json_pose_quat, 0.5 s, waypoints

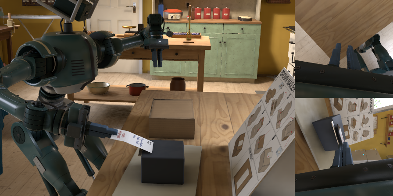R 626 -506 122, 87 45 -19, 17 9 98, 0. L 313 286 144, 20 -20 -96, -42 -90 10, 16. Base. Camera 1210 -1306 500, -49 83 -27, 86 51 1
{"right": {"position": [0.626, -0.506, 0.122], "rotation": [0.331, 0.402, 0.660, 0.541], "gripper": 0.000}, "left": {"position": [0.313, 0.286, 0.144], "rotation": [0.079, 0.968, -0.205, 0.118], "gripper": 0.016}, "base": [0.000, 0.000, 0.000]}

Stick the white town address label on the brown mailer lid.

{"right": {"position": [0.575, -0.532, 0.161], "rotation": [0.330, 0.402, 0.661, 0.542]}}
